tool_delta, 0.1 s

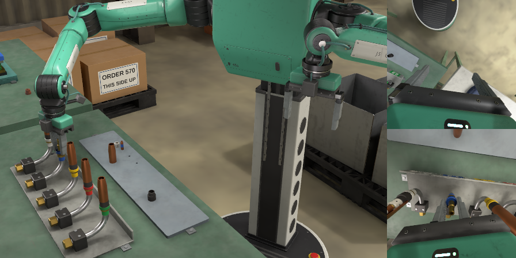R -423 774 1326, 0 100 0, 77 0 -63, 26. L 286 553 1086, 0 100 0, 85 0 -52, 110. Base. Camera 884, 0 47 88, 100 1 0

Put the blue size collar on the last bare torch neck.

R500500505500500500474 L500500500 B500500500
